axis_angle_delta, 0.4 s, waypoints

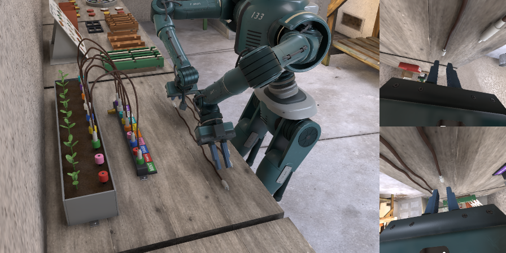R 339 -146 59, 0 -71 -70, 100 0 0, 19. L 339 335 60, -1 71 -70, -100 -1 0, 19. Base. Camera 729 1196 744, -27 -82 -51, -95 31 0

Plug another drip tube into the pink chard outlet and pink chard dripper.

right position: -0.1 0.0 -1.5
left position: -0.1 0.0 -1.6; rotation: 0.65 0.51 0.56 0.1
base: 0.0 0.0 0.0
